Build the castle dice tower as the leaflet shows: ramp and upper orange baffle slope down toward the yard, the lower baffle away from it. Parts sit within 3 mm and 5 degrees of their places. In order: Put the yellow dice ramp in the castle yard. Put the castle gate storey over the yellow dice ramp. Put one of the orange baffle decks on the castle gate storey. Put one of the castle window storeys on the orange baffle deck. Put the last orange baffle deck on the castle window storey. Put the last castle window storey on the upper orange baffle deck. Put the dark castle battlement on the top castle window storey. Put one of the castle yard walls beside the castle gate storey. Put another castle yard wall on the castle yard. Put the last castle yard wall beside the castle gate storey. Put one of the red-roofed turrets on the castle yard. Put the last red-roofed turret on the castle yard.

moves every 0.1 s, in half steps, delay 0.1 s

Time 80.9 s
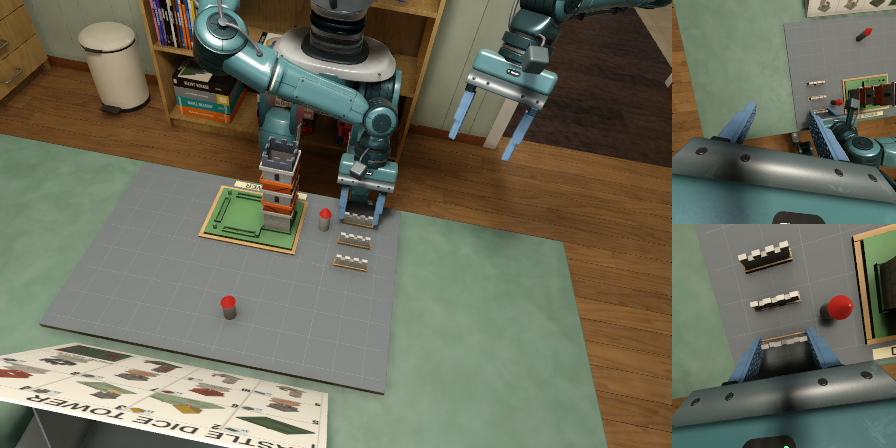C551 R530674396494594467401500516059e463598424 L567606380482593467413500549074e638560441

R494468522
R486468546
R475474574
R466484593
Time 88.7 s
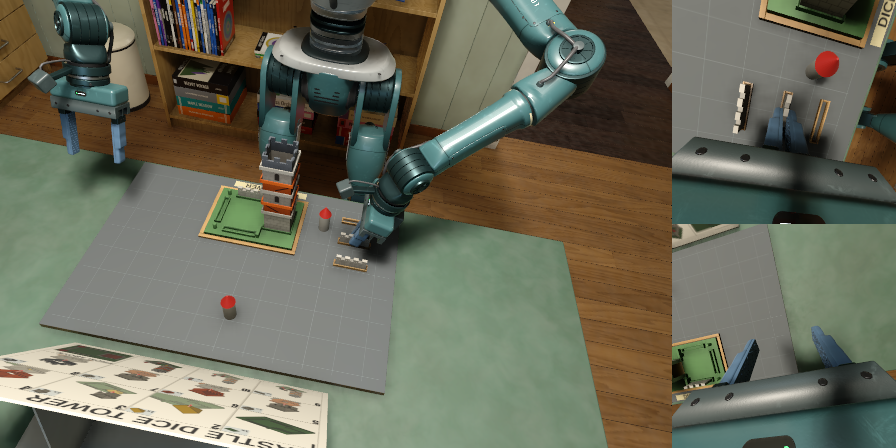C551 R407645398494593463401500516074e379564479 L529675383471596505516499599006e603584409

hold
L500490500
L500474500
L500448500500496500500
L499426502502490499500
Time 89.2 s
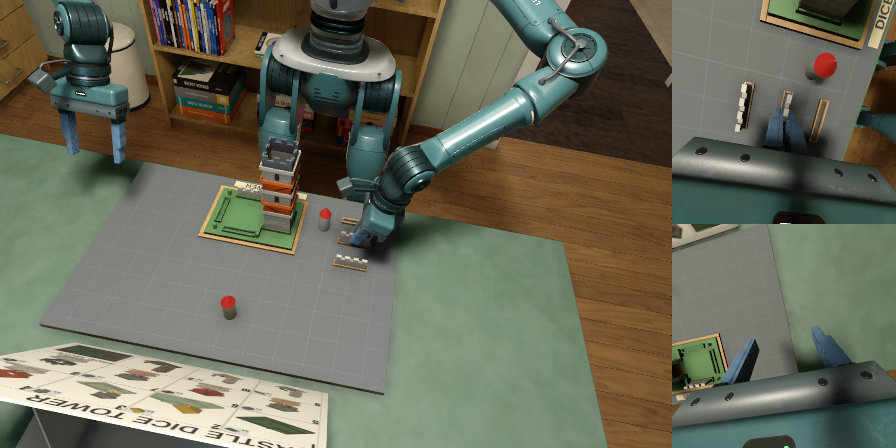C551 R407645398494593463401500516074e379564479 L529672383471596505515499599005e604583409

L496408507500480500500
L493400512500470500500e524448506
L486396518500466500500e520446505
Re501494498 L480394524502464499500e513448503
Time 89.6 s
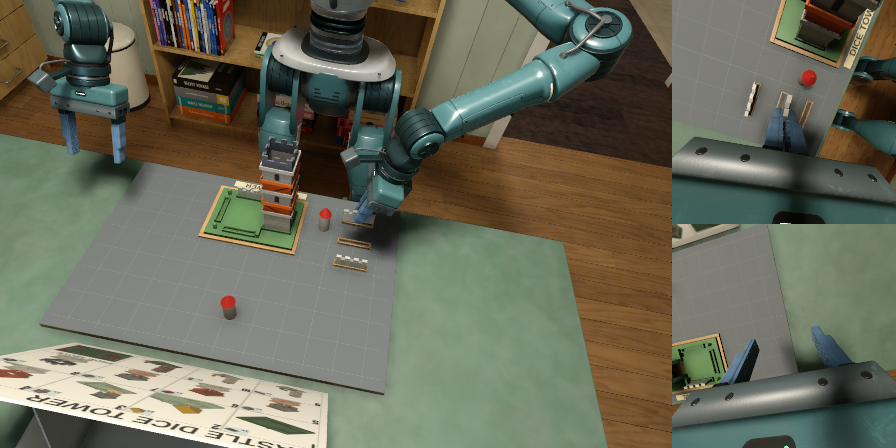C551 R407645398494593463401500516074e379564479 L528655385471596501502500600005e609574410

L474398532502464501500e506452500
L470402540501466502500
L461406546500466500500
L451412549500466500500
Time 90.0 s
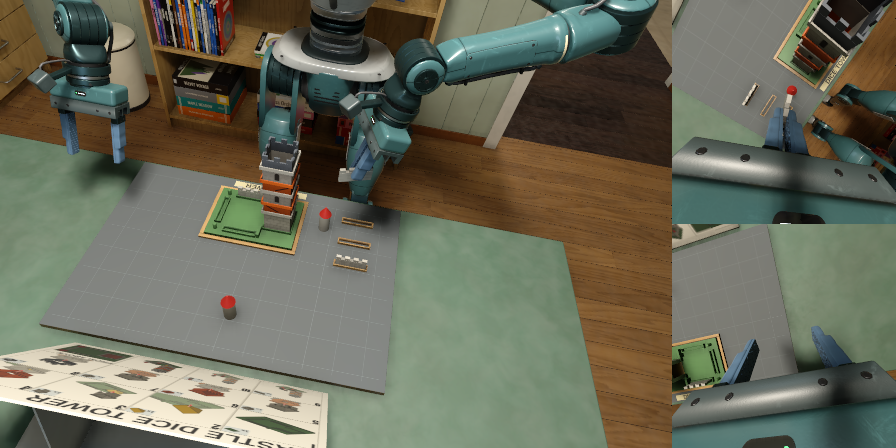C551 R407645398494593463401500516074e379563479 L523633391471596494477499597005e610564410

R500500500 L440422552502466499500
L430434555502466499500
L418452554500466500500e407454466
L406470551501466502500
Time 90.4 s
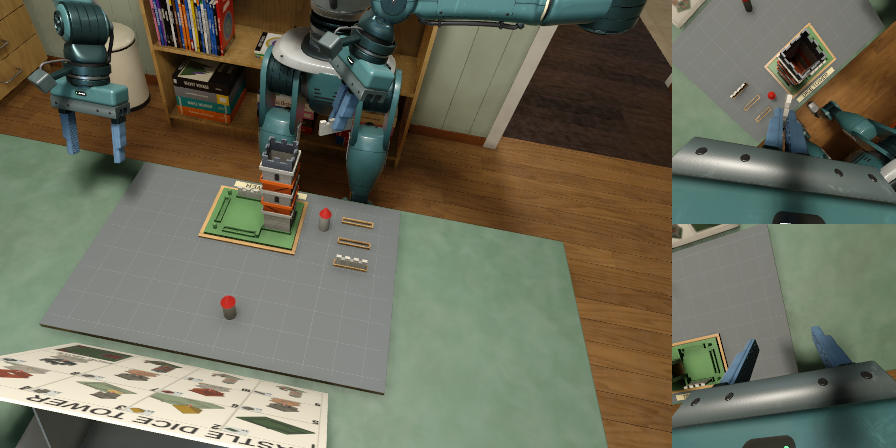C551 R407645398494593463401500516074e379563479 L511616401474596487454500589005e600555405

L401498540501466502500
L399522526501466502500
L404546512501466502500
L411562500501466502500
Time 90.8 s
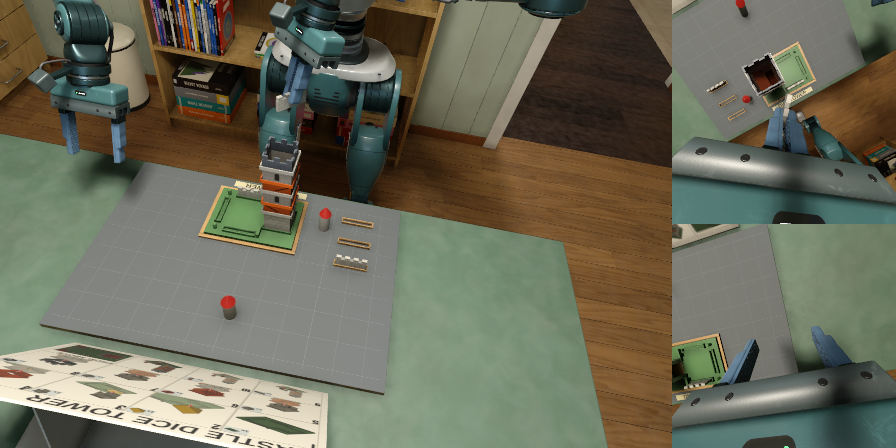C551 R407645398494593463401500516074e379563479 L491615410478596481434500575005e574551399

L422578489500466500500
L432588480500464500500
L442594473501466502500e428556510
Re501498498 L450598470501466502500e436558516
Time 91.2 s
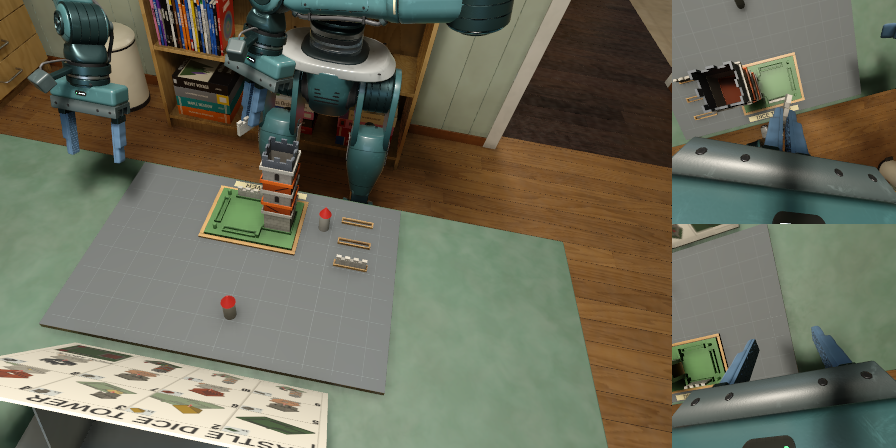C551 R407645398494593463401500516074e379563479 L474630408484596476417500556005e553560400

L460602468500466500500
L467604466500466500500
L474596468499470502500
L481590470498472501500
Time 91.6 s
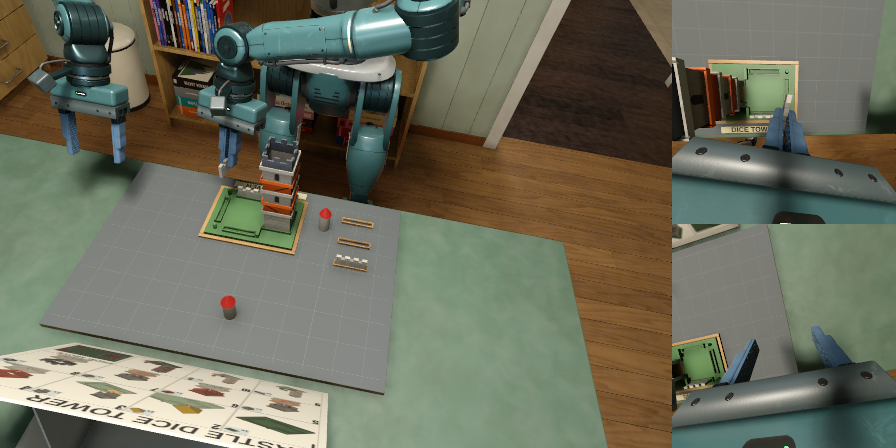C551 R407645398494593463401500516074e379563479 L465650402491596473406500534005e540573404

L489574476500478500500
L495554483500484500500
L499532490500490500500
L501514496
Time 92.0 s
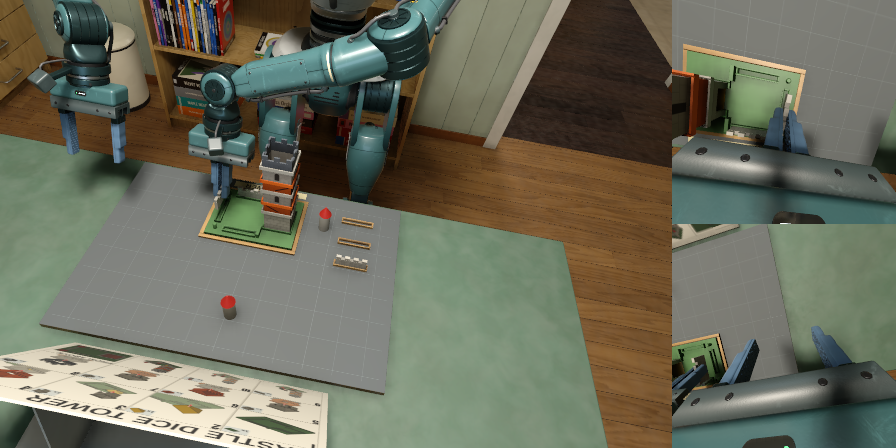C551 R407645398494593463401500516074e379563479 L462666398495596472402500518005e534583409

hold
hold
L500500500
hold
hold
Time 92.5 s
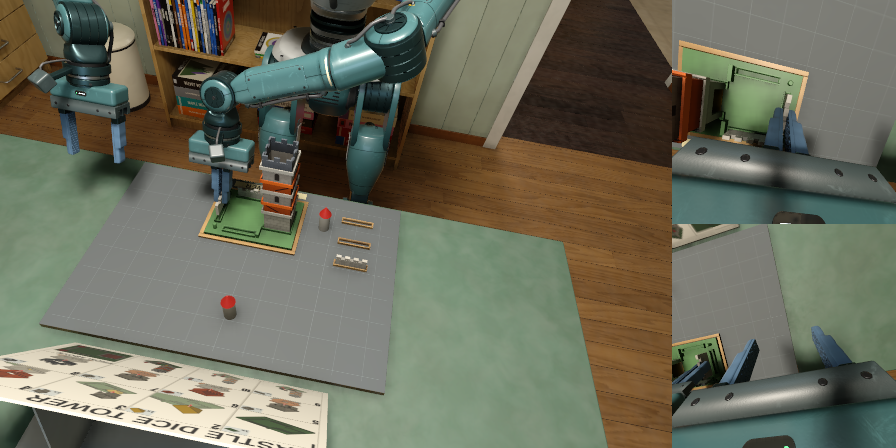C551 R407645398494593463401500516074e379563479 L462667397495596472401500516005e533585409

L498504501498500501500
L498510501
L498514501
L498514501
L500512500
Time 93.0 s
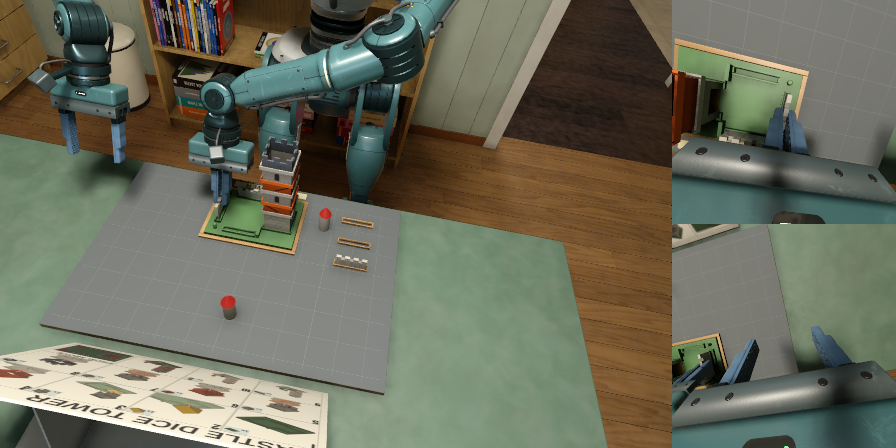C551 R407645398494593463401500516074e379563479 L461669397495596471401500516005e532586410

L500512500
L500512500
L500512500
L500508500
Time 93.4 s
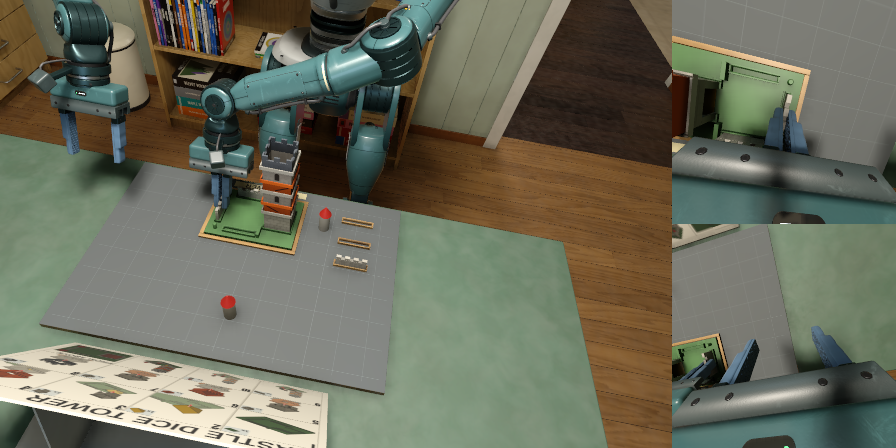C551 R407645398494593463401500516074e379563479 L461672397495596471401500516005e532587411

hold
hold
R500500500500500500460 L500502500498500501515
hold
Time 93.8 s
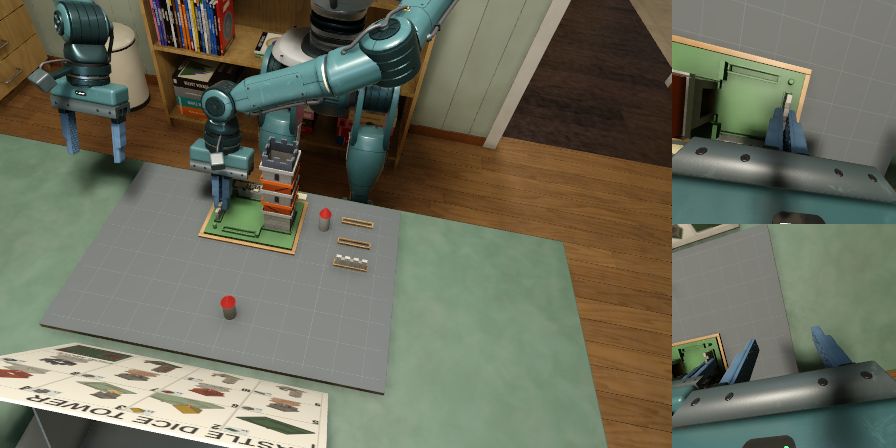C551 R407645398494593463401500516074e379563479 L461672397495596471401500516005e532588411

hold
hold
hold
hold
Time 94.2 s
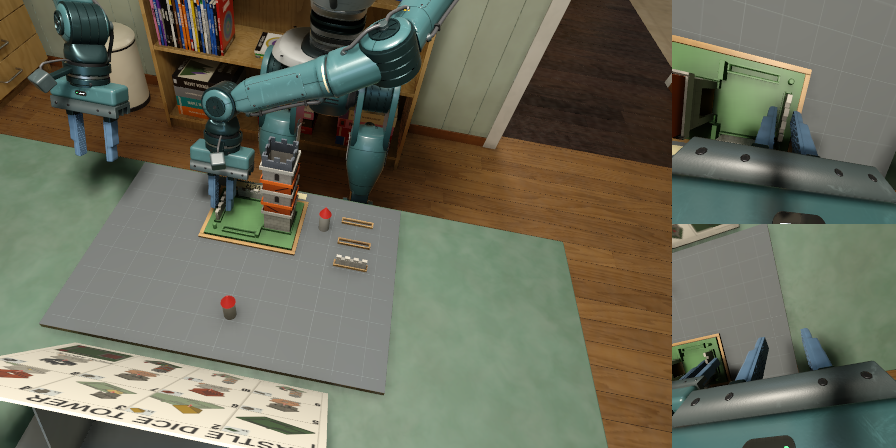C551 R407645398494593463401500516042e379563479 L461673397495595470401500516020e532588411

hold
hold
L500494500
L500484500
L500464500
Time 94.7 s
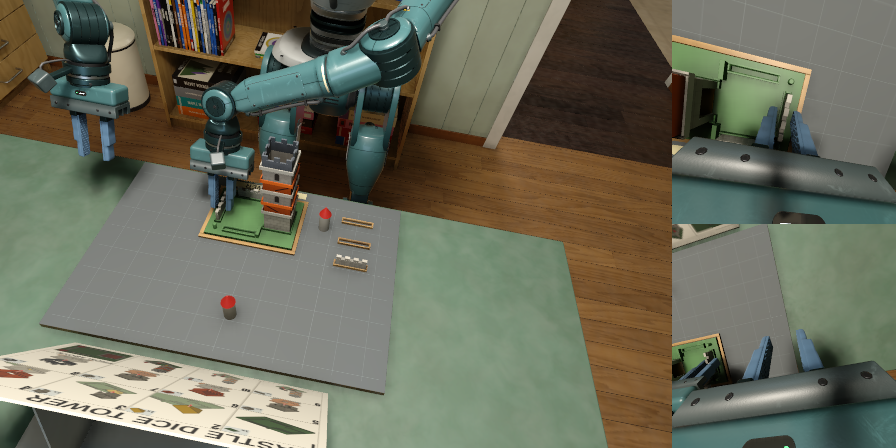C551 R407645398494593463401500516034e379563479 L461672397495595470401500516020e532588411

L500438500
L504414499500502500500
L508398500500504500500
L512390499500506500500
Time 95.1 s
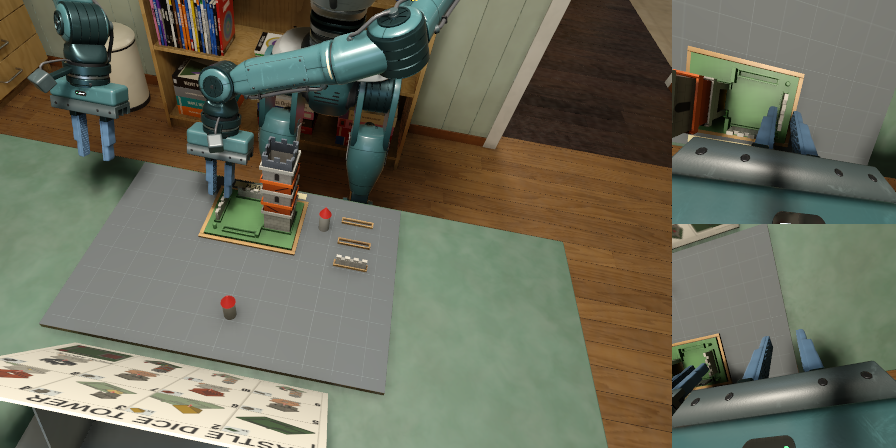C551 R407645398494593463401500516034e379563479 L462660397495595470401500517020e534581408

L518388497498506501500e533426478
L526390497498506501500
L532392495498506501500
R505502496500498500500 L540396493499506498500
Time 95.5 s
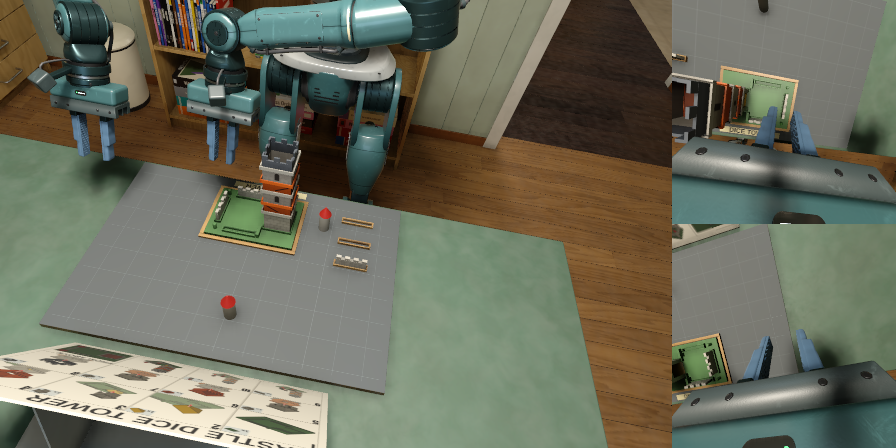C551 R407644398494593463401500516034e379562479 L465637397493595469402499521020e541566403

R511500489502496499500 L545398491499506498500
R524498475502490499500 L554402491498506501500
R542496457502482499500 L564408490498506501500
R559496444502474501500 L571416488500506500500
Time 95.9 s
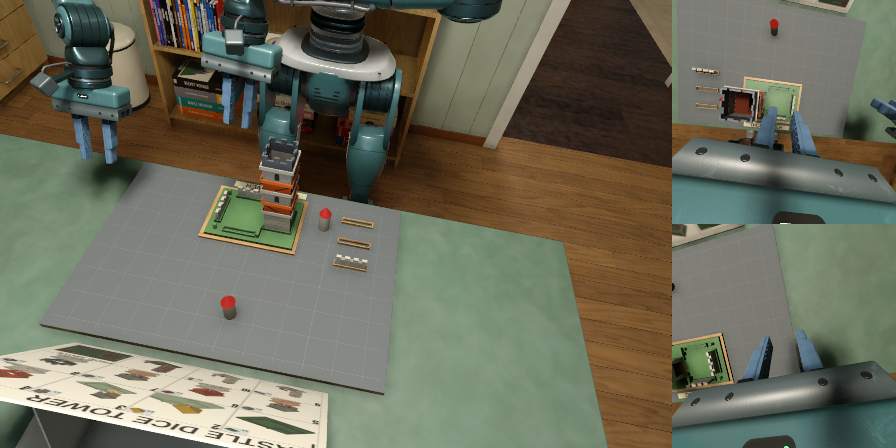C551 R410645395495593464401500513034e380562475 L475615395491595469403499525020e553554400

R572496432504468501500 L579422486499506498500
R582498429504466501500 L589432485499506498500
R588498430504464501500 L595442484498506501500
R590498435504464501500 L601454482498506501500e607482520
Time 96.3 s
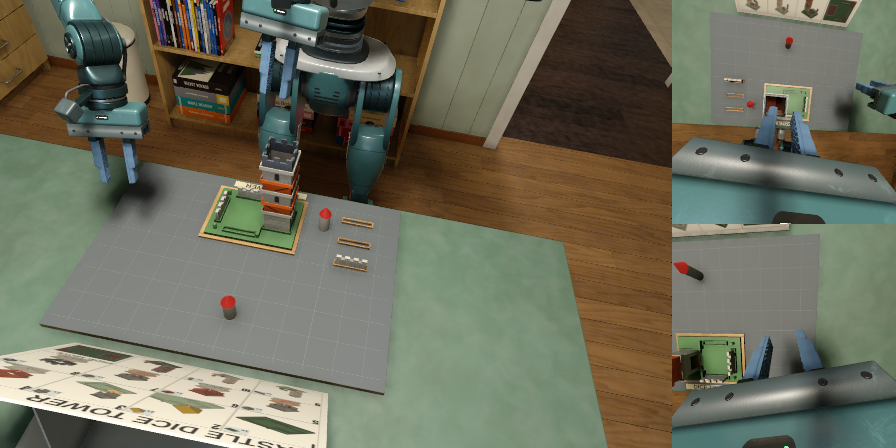C551 R424644382503594466400500491034e386561458 L491599393490594468405500530020e571545400

R593498439504464501500e557500422 L605468481499506498500
R596500444504466501500e565502421 L609480482499506498500
R598500450504466501500e567504429 L609494482498506501500
R600504455502464501500 L611510481498506501500
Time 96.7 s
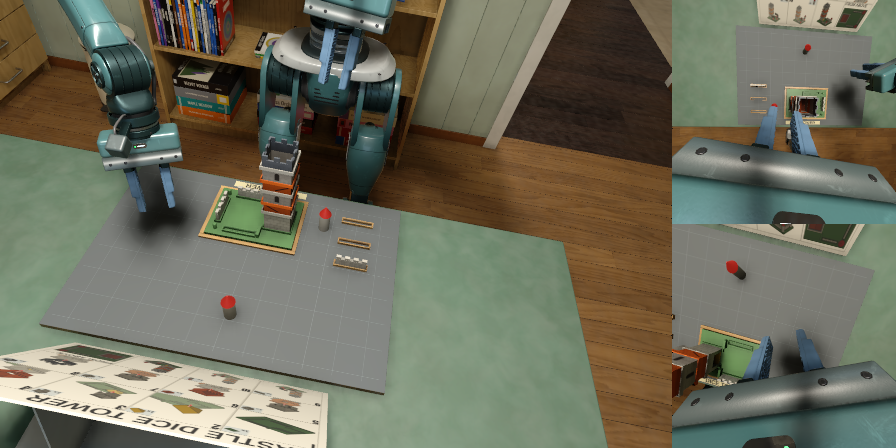C551 R444644369510595471406500466034e399561441 L513591389488594468406500534020e594544405

R603504461502464501500 L609524482499506498500
R603506469503466503500 L603538482499506498500
R607508474503466503500 L599550483
R607510480503464503500 L593560482498504501500e579538567
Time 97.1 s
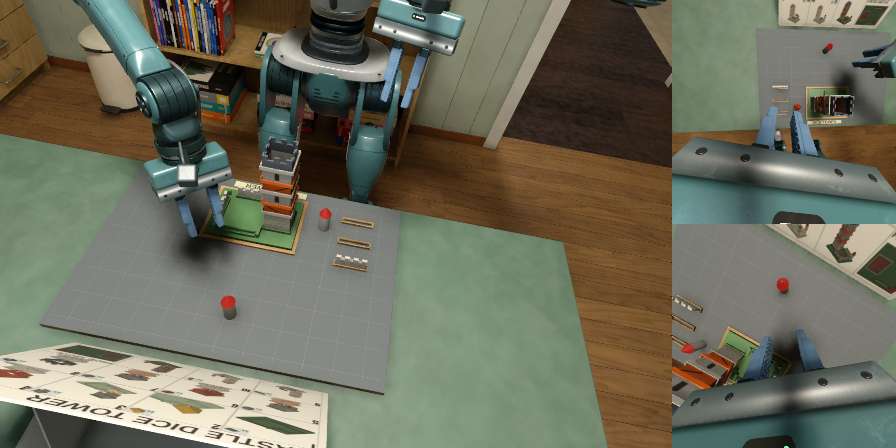C551 R465645360516596477418500443034e414564428 L535596385486594468408500539020e616551416

R608512486503464503500 L585570484498506501500
R606516493503466503500 L575582487498506501500
R608520499503466503500 L569590487498506501500
R605524506501464504500 L559594488498506501500
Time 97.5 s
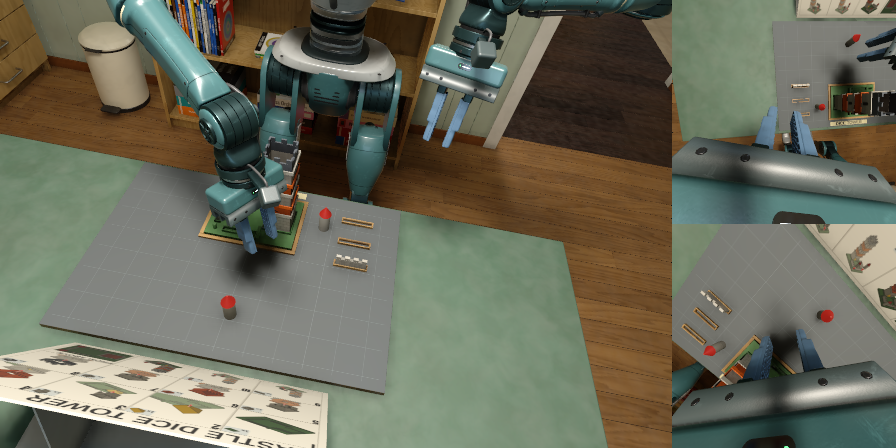C551 R488648357518597485435500424034e432569420 L553610382484593467409499542020e631560430

R605528512501464504500 L549600490499506498500
R601536519501466504500 L540598493498506499500
R599542526503466503500 L529596494498506501500
R588548531501466504500 L520582497
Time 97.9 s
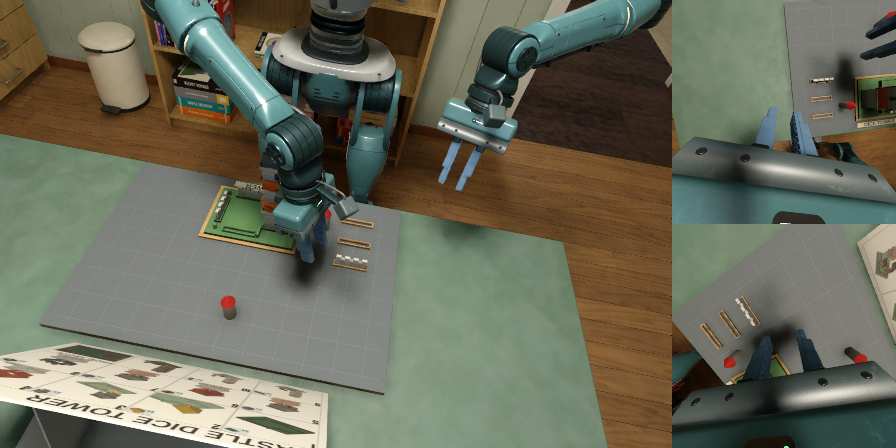C551 R510654360519598491457500410034e451576417 L564631380483593467411500546020e636567438

R572550534501470504500 L510564497500502500500
R550548532499474502500 L504540499500502500500e499504496
R534542526501480502500 L502520499e499500498
R519530517501488502500 L502506499e500500500
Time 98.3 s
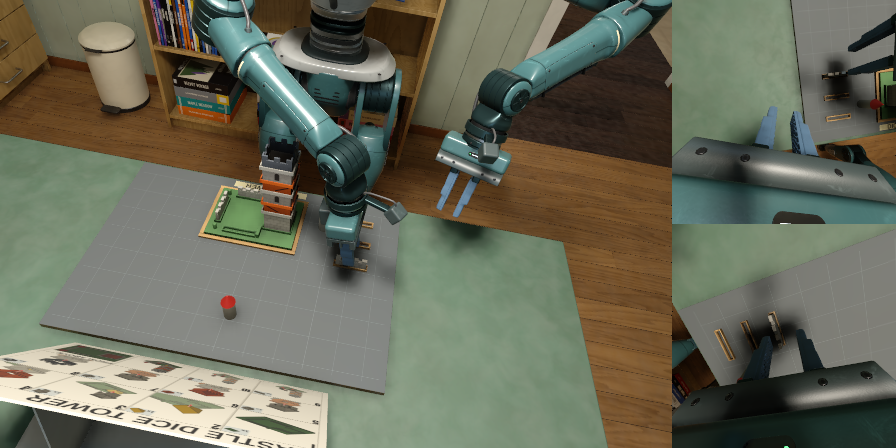C551 R526663366518598496478500402034e467584419 L567645380482593467413500548020e636570438

R509516510500494500500 Le499496498
hold
R500502500
hold
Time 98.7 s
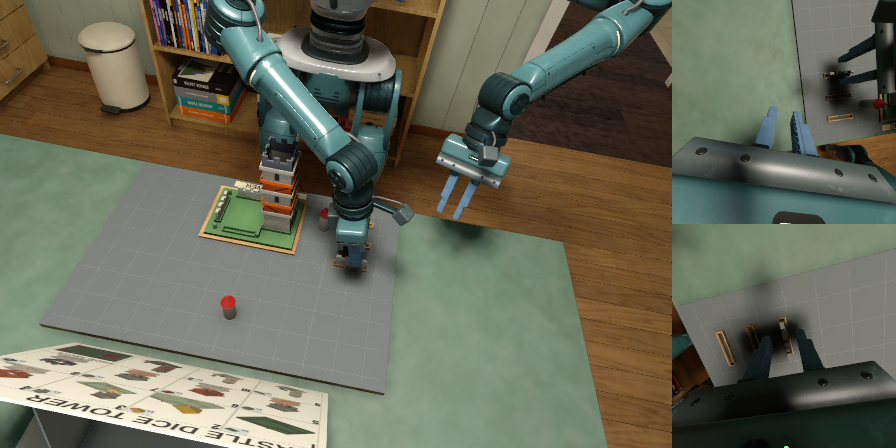C551 R528668369517598497484500401034e470586421 L567645380482593467413500549020e636569438

hold
hold
hold
R500506500501500502486
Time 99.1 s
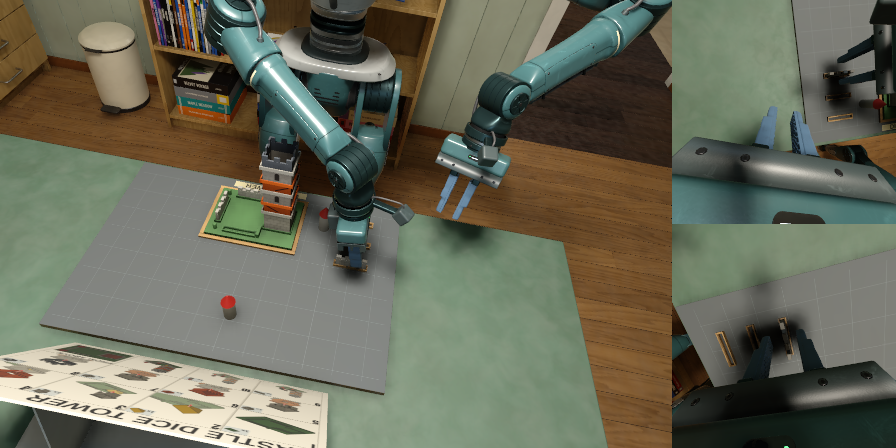C551 R528668369518598497484500401034e470586421 L567645380482593467413500548020e636570438

R502514499
R502524501
R502526499
R502524499
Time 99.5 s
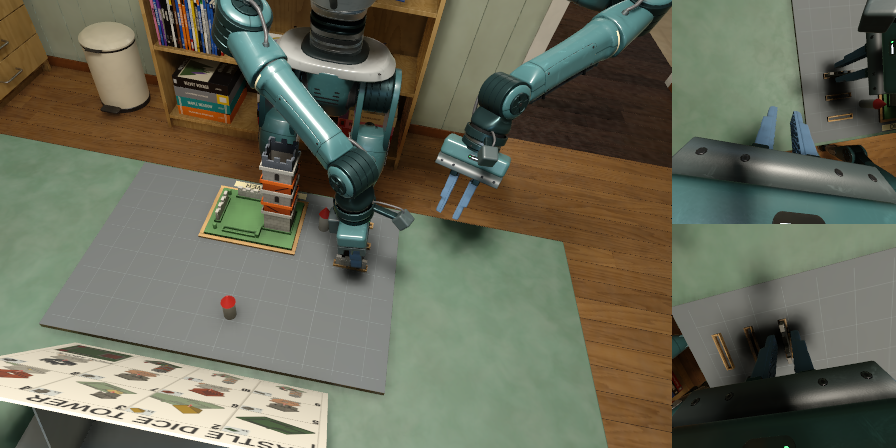C551 R528671369517599498484501401020e472588422 L567645380482593467413500548020e636570438

R502520499
R499514498
R500508500
R500504500
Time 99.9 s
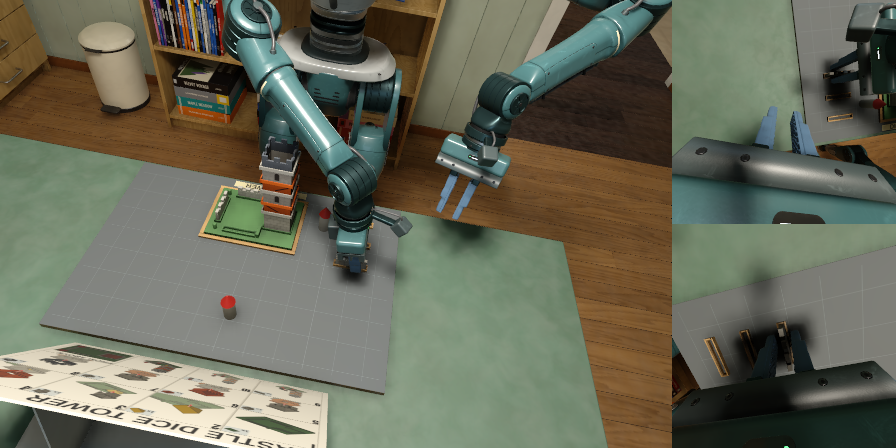C551 R529675369517599498484501401020e476591424 L567645380482593467413500548020e636570438

hold
hold
R500500500500500500480
hold
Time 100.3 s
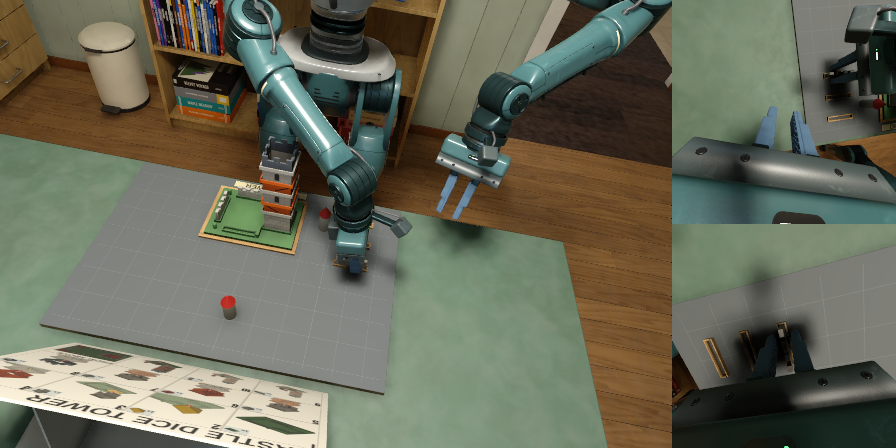C551 R529675369517599498484500401019e476592424 L567645380482593467413500548020e636570438

hold
hold
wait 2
R500490500
R499474498
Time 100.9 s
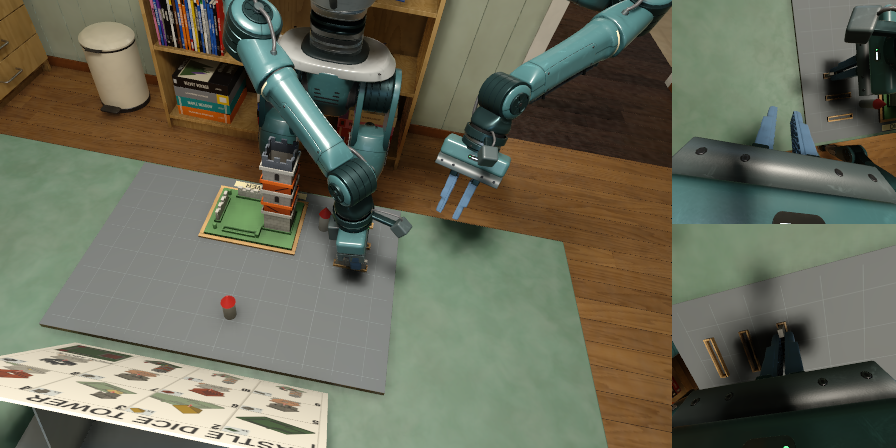C551 R529675369517599498484500401005e476592424 L567645380482593467413500548020e636570438

R497450497
R495430495
R483412484
R473406472
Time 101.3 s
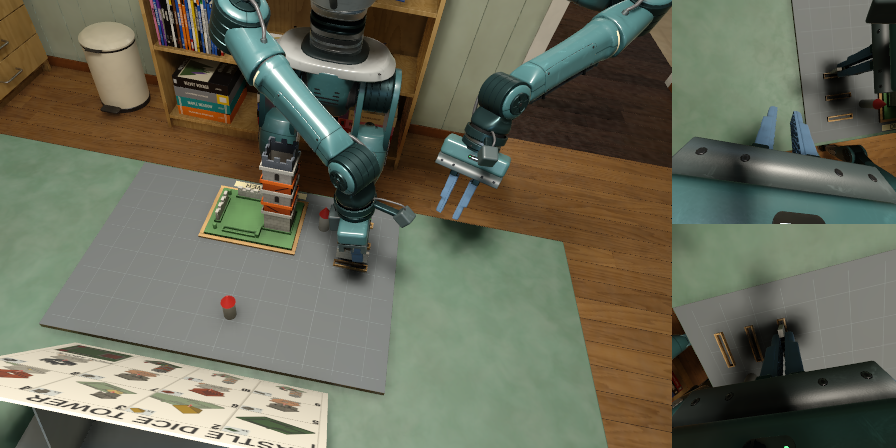C551 R528666368517599497484500401005e470585420 L567645380482593467413500548020e636569438

R461406459
R452414453
R439422446
R432432444
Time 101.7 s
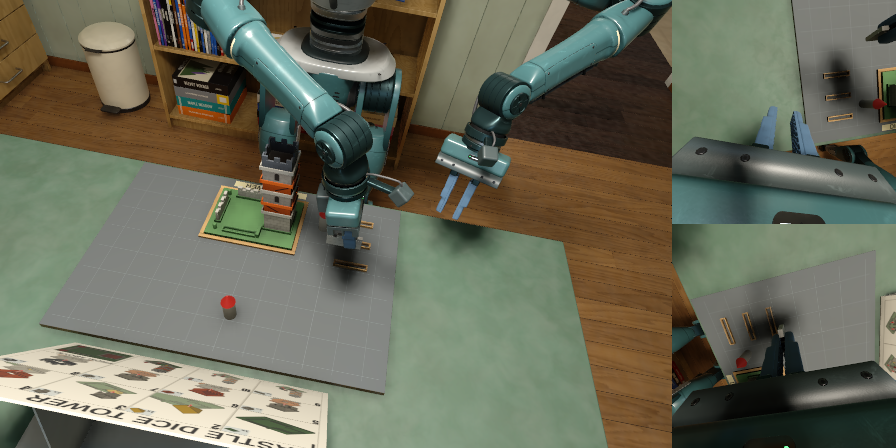C551 R521647360517599498484500401005e464575417 L567645380482593467413500548020e636570438

R424442444
R415450449
R406464462
R400480476
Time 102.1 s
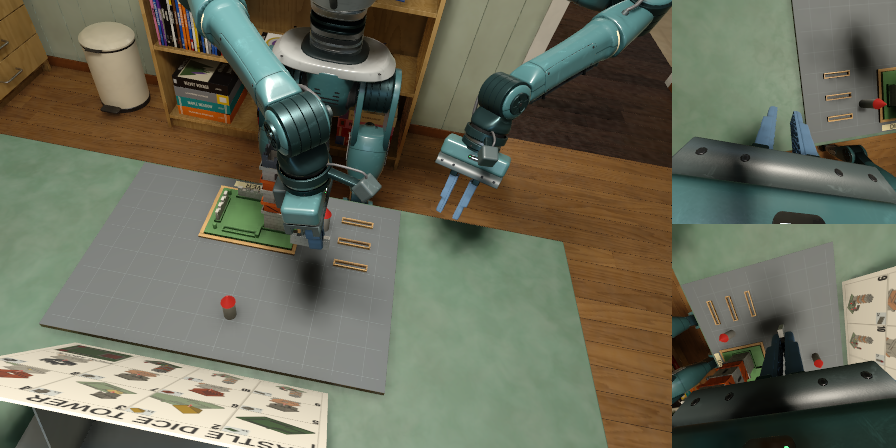C551 R505634349517599498484501401005e462570417 L567645380482593467413500548020e636570438

R398502500
R403524525498500501500
R419546552e372496519
R440558569
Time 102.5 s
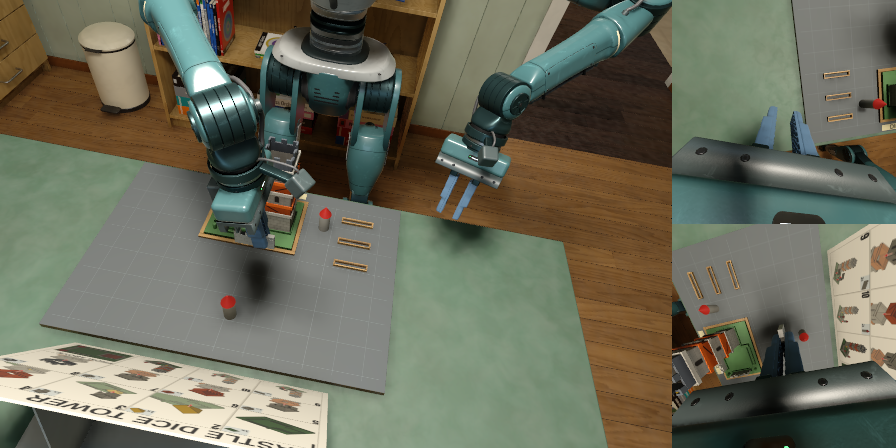C551 R484634348517599497484500401005e443568417 L567645380481593467413500548020e636570438

R460566578
R471572583
R481576582
R489576580
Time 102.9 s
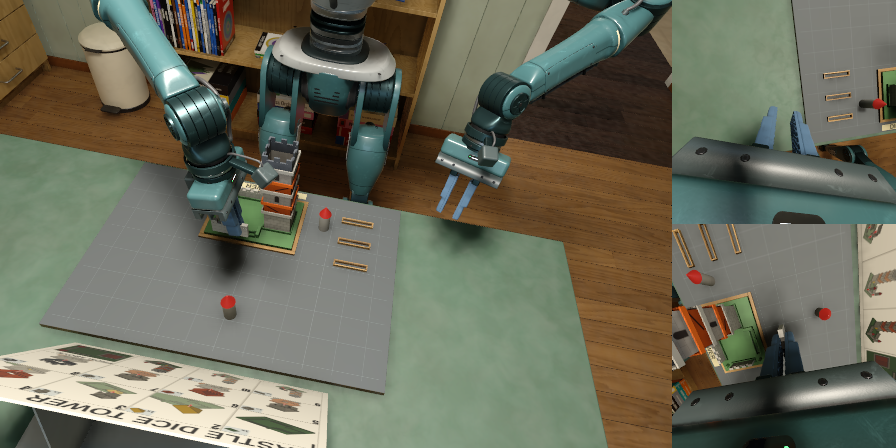C551 R474647364517599497484499401005e423570424 L567645380482593467413500548020e636569438

R495572572
R501568562
R503554547
R503540532
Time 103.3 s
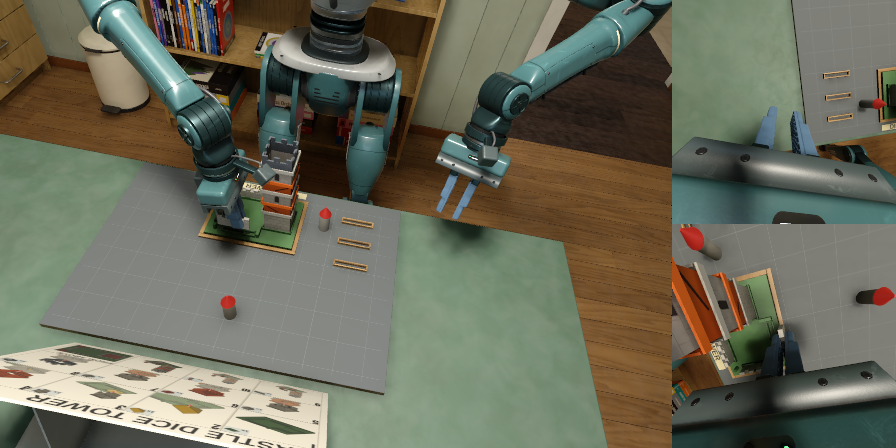C551 R473662379517599497484500401005e415575428 L567645380482593467413500548020e636569438

R501522518
R502510508
hold
hold
